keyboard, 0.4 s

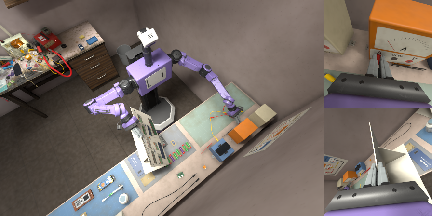R -188 972 275, 55 58 -60, -82 50 -27, 7. L 595 1305 477, 48 60 -65, -80 0 -59, 10. Base. Camera 1363, -5 90 43, 100 5 0

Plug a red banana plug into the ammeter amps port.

R> x7 L> a4 r1 w5 x10 B 0 0 -0.1
